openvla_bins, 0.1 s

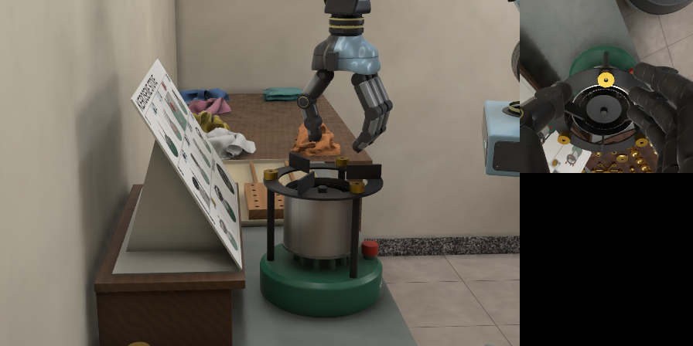R 149 -71 1279, 0 96 29, 88 13 -45, 69, tips 0 -54 176, 30 39 178, 0 38 178, -30 40 178. Base. Camera 1369, 0 -96 -29

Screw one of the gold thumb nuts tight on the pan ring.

128 128 128 128 128 128 81 128 131 128 128 125 128 128 125 128 128 125 128 128 128 128
